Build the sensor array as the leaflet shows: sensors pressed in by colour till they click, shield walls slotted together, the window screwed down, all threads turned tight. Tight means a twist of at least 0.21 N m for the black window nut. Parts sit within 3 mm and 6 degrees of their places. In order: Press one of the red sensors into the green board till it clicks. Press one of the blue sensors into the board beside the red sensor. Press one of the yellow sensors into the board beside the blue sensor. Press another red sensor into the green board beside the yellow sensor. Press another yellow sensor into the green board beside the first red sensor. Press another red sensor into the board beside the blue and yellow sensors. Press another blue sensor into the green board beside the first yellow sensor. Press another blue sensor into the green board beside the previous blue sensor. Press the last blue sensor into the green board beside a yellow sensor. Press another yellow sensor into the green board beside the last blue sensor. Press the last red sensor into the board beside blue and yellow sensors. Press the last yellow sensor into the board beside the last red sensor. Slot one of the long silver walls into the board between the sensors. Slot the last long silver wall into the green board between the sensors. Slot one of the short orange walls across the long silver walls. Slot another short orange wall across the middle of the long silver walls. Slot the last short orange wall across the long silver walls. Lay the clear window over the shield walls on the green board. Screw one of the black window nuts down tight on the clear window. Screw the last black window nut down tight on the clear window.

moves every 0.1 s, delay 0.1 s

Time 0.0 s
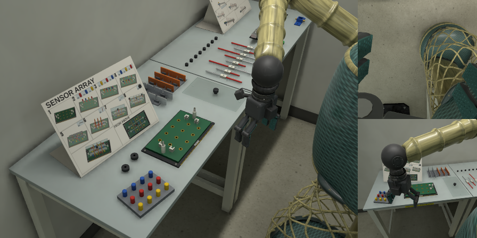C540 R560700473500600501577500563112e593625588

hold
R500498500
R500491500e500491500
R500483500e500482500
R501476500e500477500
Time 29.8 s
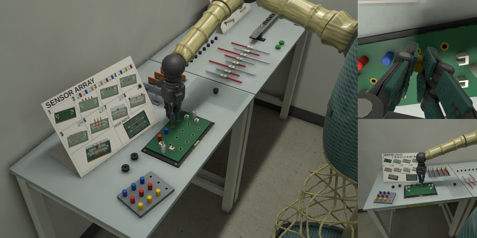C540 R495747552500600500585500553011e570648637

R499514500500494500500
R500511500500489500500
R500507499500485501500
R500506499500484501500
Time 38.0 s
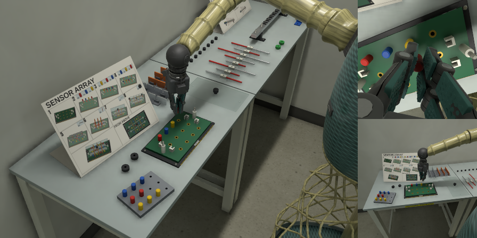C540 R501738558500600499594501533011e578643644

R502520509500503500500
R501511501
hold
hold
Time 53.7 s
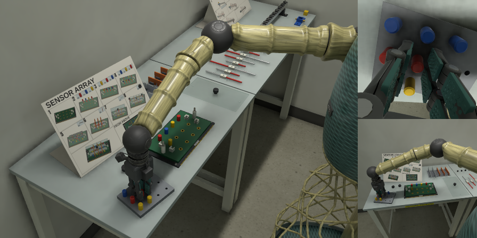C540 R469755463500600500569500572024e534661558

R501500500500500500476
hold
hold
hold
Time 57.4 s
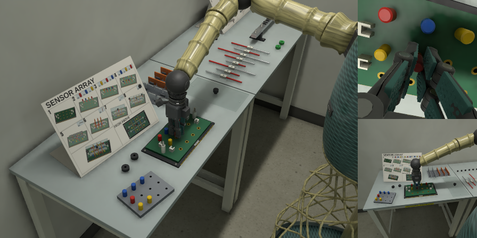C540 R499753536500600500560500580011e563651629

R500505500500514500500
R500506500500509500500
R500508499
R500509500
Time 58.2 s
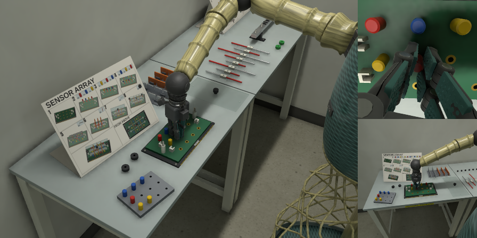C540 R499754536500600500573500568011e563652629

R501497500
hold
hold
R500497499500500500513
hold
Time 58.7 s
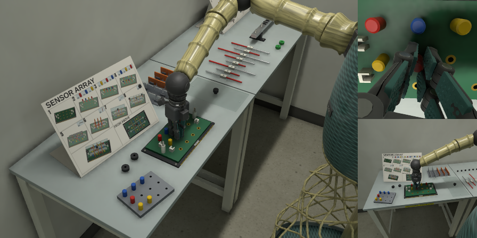C540 R499754536500600500573500568011e562652628

hold
hold
R500496500
R501488500
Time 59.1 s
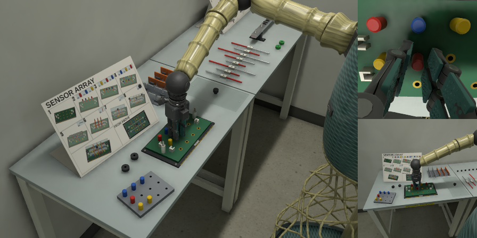C540 R499753536500600500573500568024e563651629

R500477499
R499466497
R495464488500499500500
R488470475e488489482
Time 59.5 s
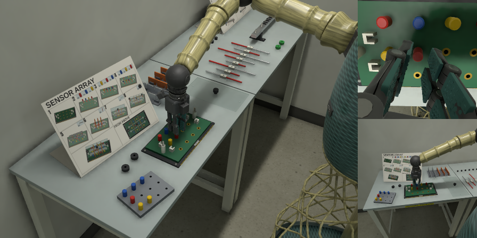C540 R499742535499600500573501569024e563644628

R481482463501499499500e478496469
R477492456500499499500
R477498453500499500500
R477499452500499501500
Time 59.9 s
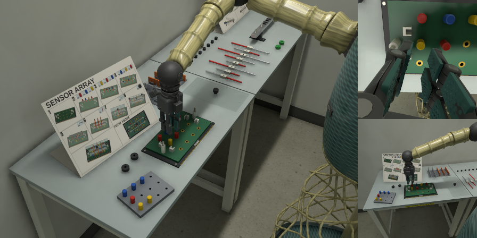C540 R492735521501600500572500570024e556643617

R477500452500499501500
R476500453500499500500
R476500453500498500500
R476501453
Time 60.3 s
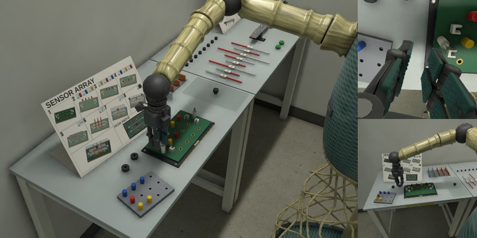C540 R481735501501600500571499571024e545645597

R478506455
R480514459499499501500
R484518470
R492519485
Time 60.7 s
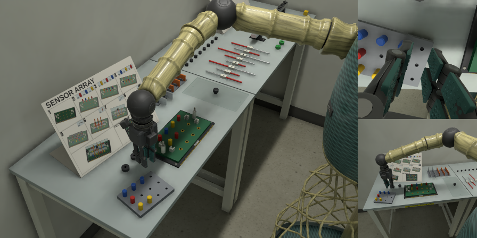C540 R472737481501600500569499572024e538649577

R497514495500500502500
R499507500
hold
hold
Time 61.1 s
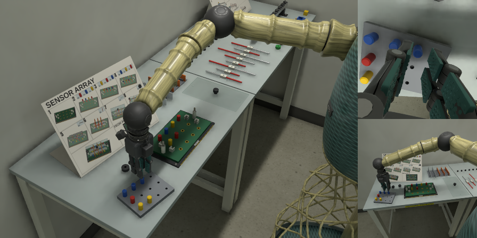C540 R469743477500600500569500572024e536653572

hold
R501505501
R501512500
R500519500
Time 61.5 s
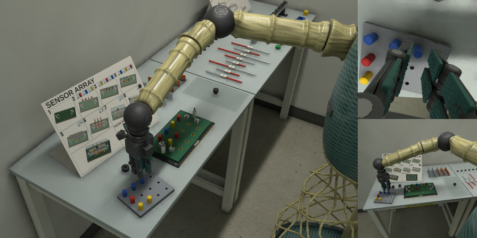C540 R469745477500600500569500572024e536654572

R500522500
R500520500
R501515500
R501508500
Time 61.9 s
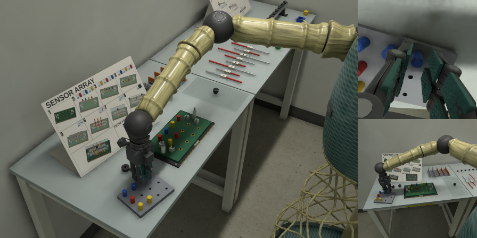C540 R469754477500600500569500572024e536659571

hold
hold
R500499499500499500476
hold
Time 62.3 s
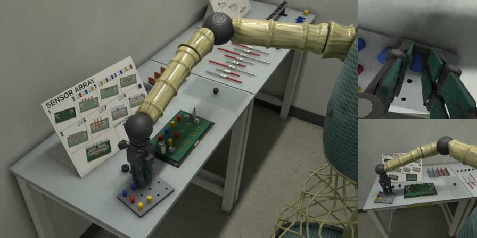C540 R469755477500600500569500573022e536659571

R500500500500500500500
hold
hold
hold
R500492500
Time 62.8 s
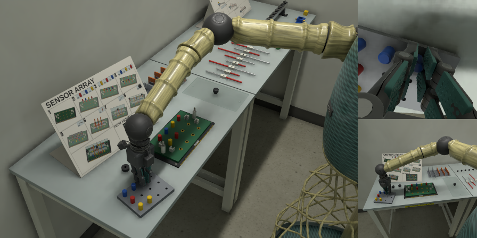C540 R469755477500600500569500573011e536659571

R500482500
R502468503500499500500
R505461508500498500500
R511463521500497500500e508481529
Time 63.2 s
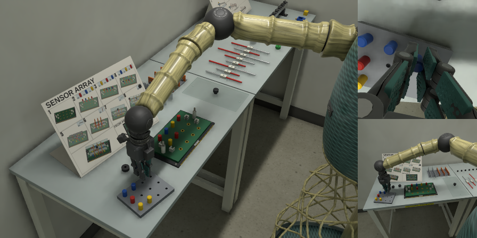C540 R470743479499600500568501574011e537652574

R518473534500496499500e511484539
R522485544500496499500e515487547
R524494546500496499500
R524499547501496499500
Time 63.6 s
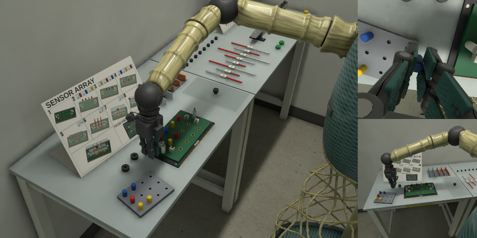C540 R478735493499600499564501577011e541647588

R524500548501496499500
R525501548500496499500
R525500548500496499500
R525500547500496499500
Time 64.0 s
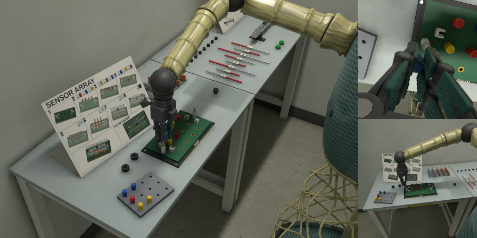C540 R488735513499600500559501581011e550644609

R524501547501496499500
R524502547501496499500e530501542
R524503546500496499500
R522512542500496499500
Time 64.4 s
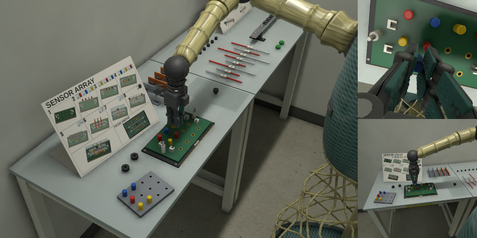C540 R500735536500600500553501585011e567644632

R518521534501496499500
R510523520501497500500
R504518507
R501510501500499500500
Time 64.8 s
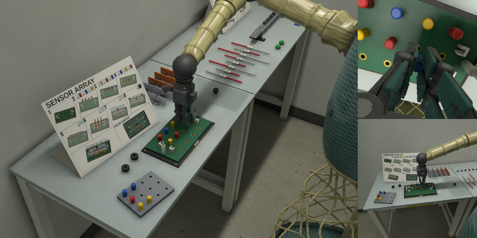C540 R505743546500600500550500587011e572646639

hold
hold
hold
R500507499
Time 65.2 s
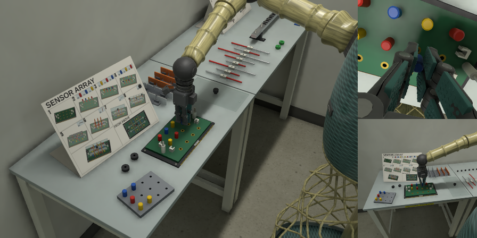C540 R506745546500600500549500587011e572648639

R500514499
R500517499500503500500
R500515499500506500500
R500511499500511500500e498509499
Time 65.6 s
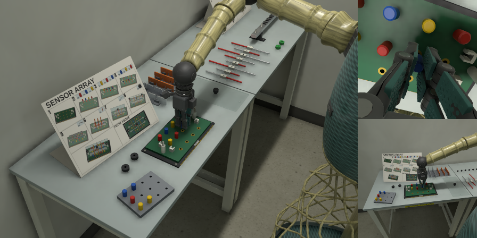C540 R505751546500600500553500585011e571650638

R500508500500515500500
R500506500500516500500
R500505499500515500500
R501506499500509500500
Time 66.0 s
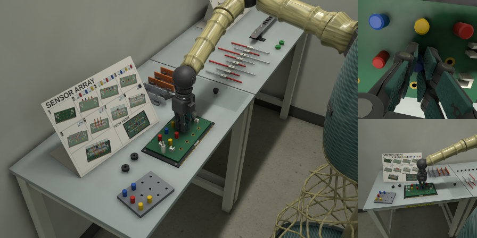C540 R505754546500600500571500571011e570652638

R501508500
R501509500
R501508500
R500505500
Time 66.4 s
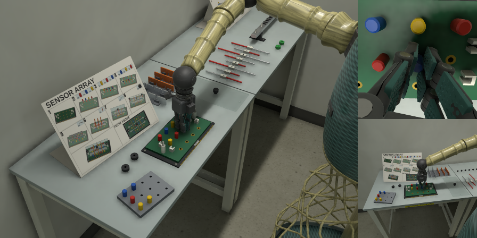C540 R505754546500600500573500569011e570652638

R500502500
R500500500
R500497500
hold
hold
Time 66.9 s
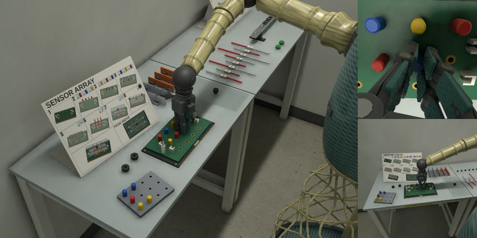C540 R505754546500600500572500569011e571652638

R500497499500500500513
hold
R501498500
R501500500
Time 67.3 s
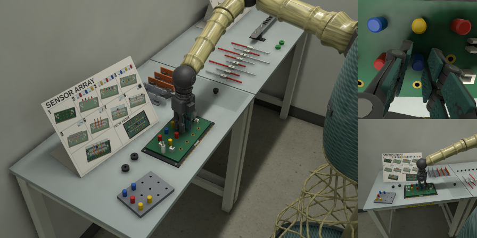C540 R505753546500600500572500569024e571652638

R500496500
R500489499
R500478499
R500466498e505486503
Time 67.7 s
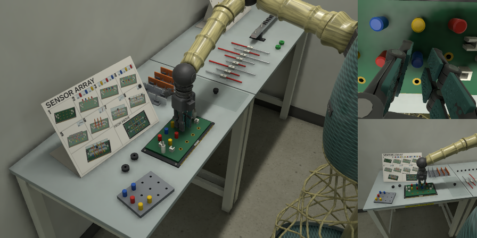C540 R505750546500600500572500569024e571651638

R495464489e497486494
R487471476e485487481
R480482464500499500500e475492470
R476490457e470497463
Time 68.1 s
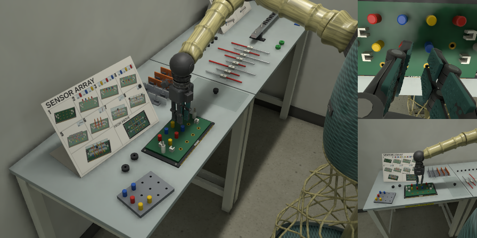C540 R500736537500600500572500569024e567644632

R475497455500499500500e469501460
R475499454e470502458
R475500454500499500500e472504458
R475501454
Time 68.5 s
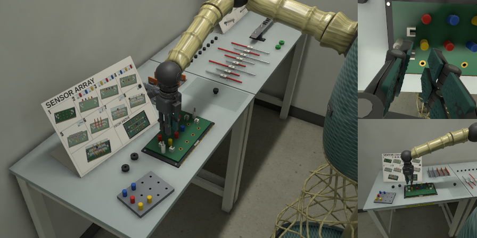C540 R489735517501600500571499570024e553645614

R475501454500499501500
R475500454
R475500455
R475500455500499501500
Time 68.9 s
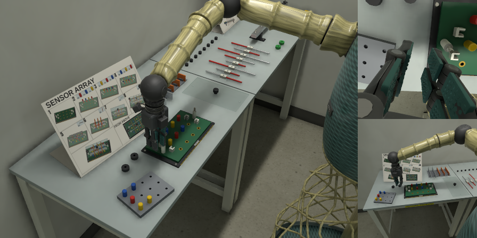C540 R478735497501600500571499571024e543647594

R475501454
R474501454500499501500
R476506457
R478514461499499501500
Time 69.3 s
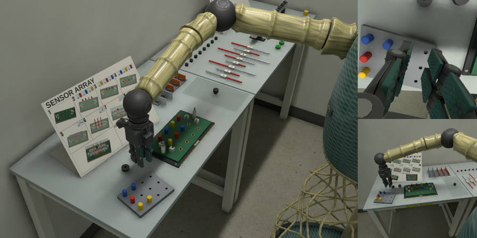C540 R468735480501600501569499572024e538649577

R484518472
R491518486
R497514496
hold
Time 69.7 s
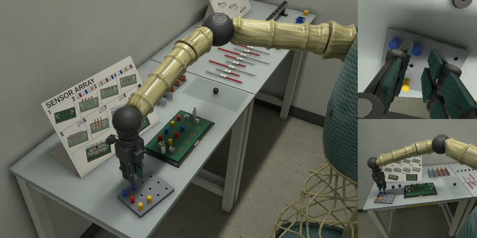C540 R462743470501600500569500572024e534657562

hold
hold
hold
R500506500
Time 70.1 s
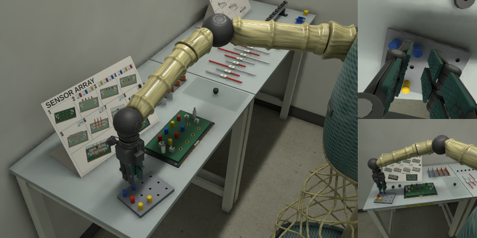C540 R462744470500600500569500572024e534657562

R500512500
R500519500
R500521500
R500519500
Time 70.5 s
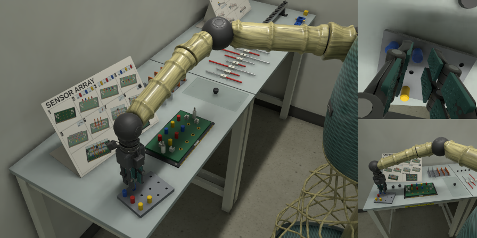C540 R462751470500600500569500572024e534661561

R500514501
R500508500
R500502500
hold
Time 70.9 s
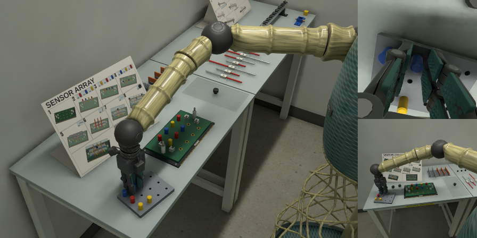C540 R462755470500600500569500572024e534663561

R500499500500500500476
hold
hold
hold
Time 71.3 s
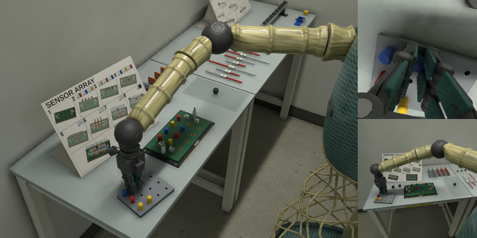C540 R462755470500600500569500572011e534663561

hold
hold
R500492500
R501482500
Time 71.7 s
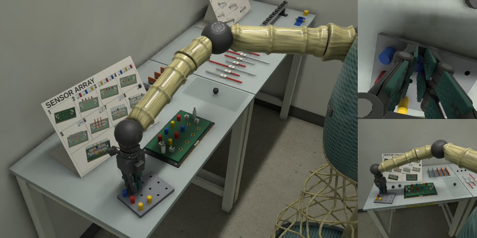C540 R462754470500600500569500572011e534662561

R502469503500502500500
R505461508500504500500
R511463520500505500500
R518473532500506499500
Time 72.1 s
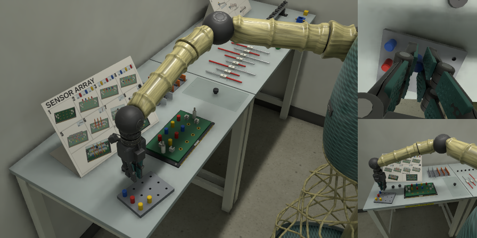C540 R465739474499600500572501569011e535653568

R523484541500507499500
R525493545500507499500
R526499546500507499500e515494549
R526501546501507499500e517496548
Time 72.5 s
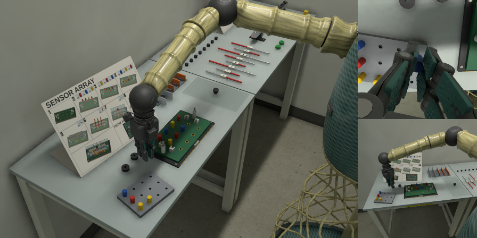C540 R475735492499600499579501561011e542646589

R526501546501507499500
R526500546500507498500
R526501546500507498500
R526501547500507499500
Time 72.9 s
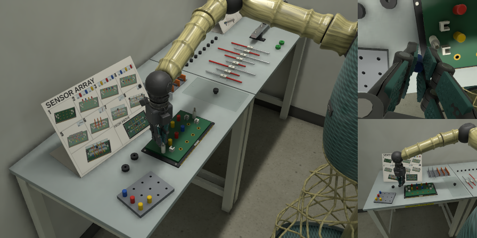C540 R487735512500600500585500552011e551644609

R526501547500507499500
R526500546500507499500
R526500546501507499500
R526501546501507499500e532500540
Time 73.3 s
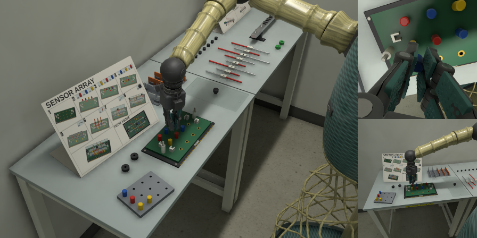C540 R498735532499600500590501543011e563641628

R526502546500507499500
R525505545500507499500
R523513540501506499500
R519521532501506500500
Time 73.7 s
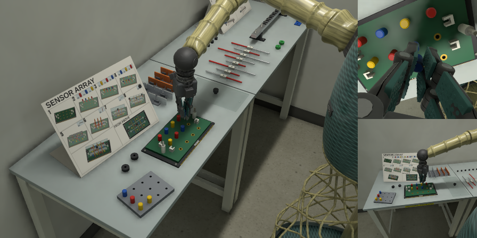C540 R508736549500600499594500535011e575642640

R510522519500505500500
R504518507
R501510501501501500500
hold
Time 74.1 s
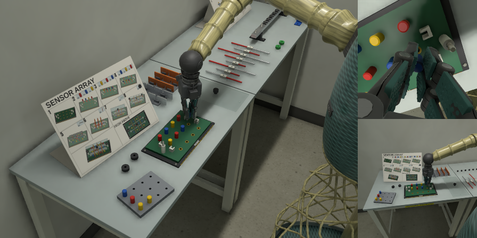C540 R512745556500600500596500529011e581646646

hold
hold
R499506500
R499513499
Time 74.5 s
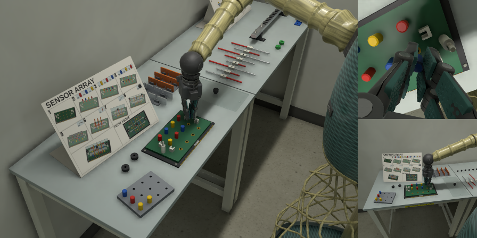C540 R512746556500600500596500529011e581646646

R500516499500501500500e496511498
R500514499
R501511500500503500500
R501508500500506500500
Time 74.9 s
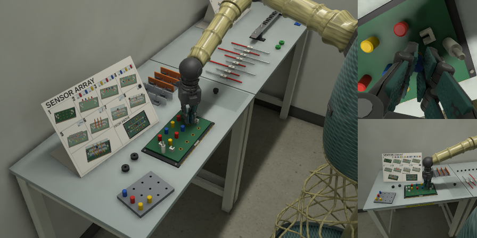C540 R512752556500600500596500527011e579650645

R500506499500507500500
R500507499500506500500
R500506500
R500508500
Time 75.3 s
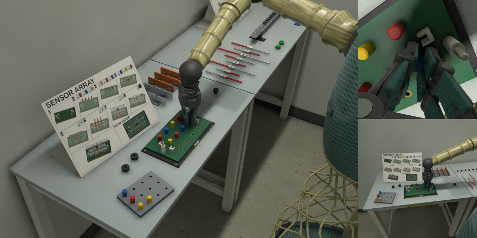C540 R512754556500600500598500519011e579650645

hold
hold
R500505500
R500502500
R500499500
